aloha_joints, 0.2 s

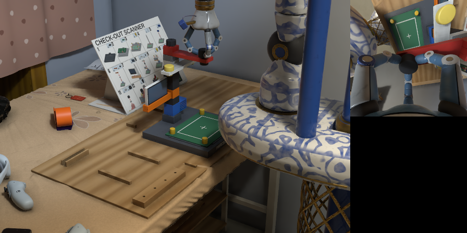R joints 2 -2 -9 131 0 52 36, 354 -58 293, -1 0 -100, 67 -74 -1, 32, tips 0 -25 132, 21 11 132, -21 11 132. Torso joints 571. Base. Camera -429 1369 829, 48 -77 -42, -85 -53 -1
[0.040, -0.028, -0.158, 2.278, -0.002, 0.901, 0.635, 0.23, 0.000, -0.025, 0.132, 0.021, 0.011, 0.132, -0.021, 0.011, 0.132, 0.571, 0.000, 0.000, 0.000]

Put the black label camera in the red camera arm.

[0.045, -0.025, -0.163, 2.276, -0.002, 0.899, 0.624, 0.12, 0.000, -0.020, 0.130, 0.012, 0.008, 0.128, -0.013, 0.007, 0.128, 0.571, 0.000, 0.000, 0.000]
